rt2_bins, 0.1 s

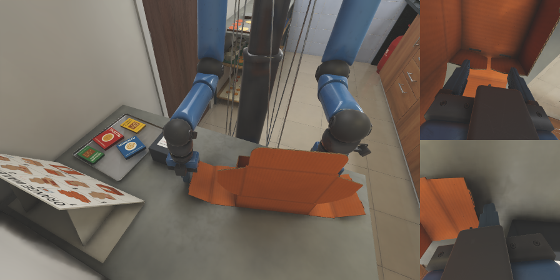R 428 -295 26, 0 0 -100, -7 -100 0, 0. L 454 109 87, 0 0 -100, -100 6 0, 75. Base. Camera 791 -178 610, -68 -6 -73, -6 100 -2

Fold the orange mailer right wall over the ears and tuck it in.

0 128 133 132 149 128 128 255 128 128 128 128 128 128 52 128 128 128
